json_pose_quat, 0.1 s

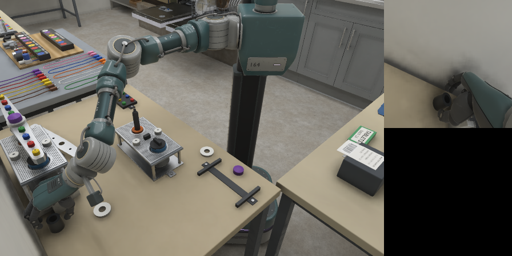R 630 -579 837, -3 -23 -97, 46 -86 20, 49, tips 15 15 124, 24 79 126, 7 78 125, -10 40 66, -22 39 59. Base. Camera 1053 -200 1458, -80 -4 -60, -4 100 -1
{"arm": {"position": [0.630, -0.579, 0.837], "rotation": [0.112, 0.965, 0.236, -0.040], "gripper": 0.049, "thumb": [0.015, 0.015, 0.124], "index": [0.024, 0.079, 0.126], "middle": [0.007, 0.078, 0.125], "ring": [-0.010, 0.040, 0.066], "little": [-0.022, 0.039, 0.059]}, "base": [0.000, 0.000, 0.000]}

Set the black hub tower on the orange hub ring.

{"arm": {"position": [0.629, -0.579, 0.828], "rotation": [0.112, 0.965, 0.235, -0.040], "index": [0.024, 0.079, 0.125], "ring": [-0.010, 0.040, 0.065], "little": [-0.021, 0.039, 0.059]}}
